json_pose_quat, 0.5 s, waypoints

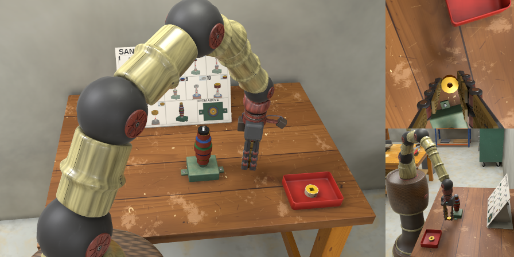R 583 -323 876, 0 0 -100, -100 -1 0, 31. Camera -368 -258 1783, 76 10 -64, 13 -99 1
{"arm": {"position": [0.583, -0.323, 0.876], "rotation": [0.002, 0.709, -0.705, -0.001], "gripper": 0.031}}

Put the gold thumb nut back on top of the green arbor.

{"arm": {"position": [0.583, -0.276, 1.022], "rotation": [0.000, 0.881, -0.473, -0.003], "gripper": 0.021}}
